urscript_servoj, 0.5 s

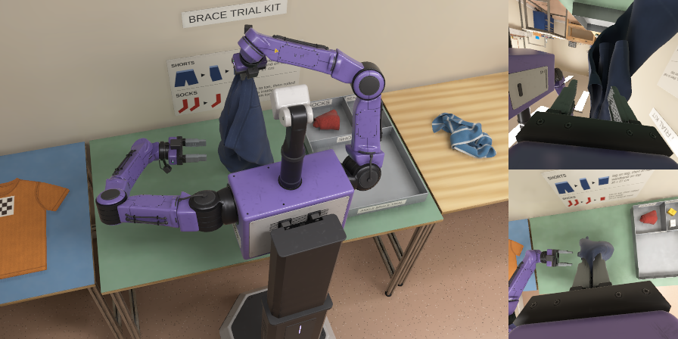R joints 157 11 72 81 97 108 29, 429 19 606, 42 0 -91, 0 -100 0, 8. L joints 75 70 83 98 19 -87 -84, 432 178 280, -22 -97 -6, 98 -22 0, 58. Torso joints 835. Base. Camera -767 381 1770, 57 -19 -80, -30 -95 1
servoj([2.7318, 0.1849, 1.2539, 1.4222, 1.6932, 1.8826, 0.5146]) # right
rq_move(232) # right
servoj([1.3025, 1.2227, 1.4529, 1.7048, 0.3356, -1.5155, -1.4739]) # left
rq_move(98) # left
set_torso([0.835])
set_base([0.000, 0.000, 0.0000])

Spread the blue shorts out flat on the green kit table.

servoj([2.7339, 0.1851, 1.2547, 1.4228, 1.6925, 1.8828, 0.5155]) # right
servoj([1.3477, 1.1473, 1.4701, 1.7038, 0.3559, -1.5311, -1.4137]) # left
rq_move(106) # left
